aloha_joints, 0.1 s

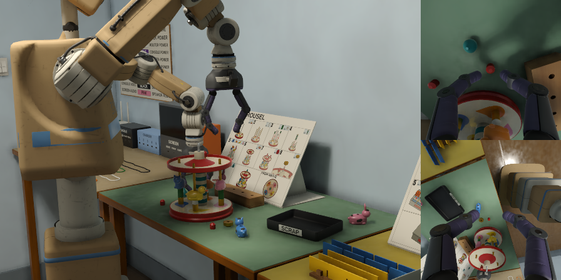R joints 135 6 -119 99 -60 40 5, 370 -108 1111, 0 0 -100, -100 4 0, 37, tips 0 -27 145, 0 27 146. L joints 88 44 -124 74 -55 7 -57, 414 424 821, 0 0 -100, 100 0 0, 29, tips 0 23 146, 0 -23 146. Torso joints 550. Base. Camera -39 -1503 1356, 25 95 -18, 96 -26 -3
[1.538, 0.773, -2.161, 1.292, -0.960, 0.129, -0.997, 0.23, 0.000, 0.023, 0.146, 0.000, -0.023, 0.146, 2.363, 0.108, -2.077, 1.727, -1.039, 0.701, 0.081, 0.29, 0.000, -0.027, 0.145, 0.000, 0.027, 0.146, 0.550, 0.000, 0.000, 0.000]

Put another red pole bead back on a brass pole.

[1.483, 0.749, -2.160, 1.243, -0.918, 0.126, -1.001, 0.24, 0.000, 0.023, 0.146, 0.000, -0.023, 0.146, 2.364, 0.108, -2.077, 1.727, -1.039, 0.701, 0.081, 0.30, 0.000, -0.027, 0.146, 0.000, 0.028, 0.146, 0.550, 0.000, 0.000, 0.000]
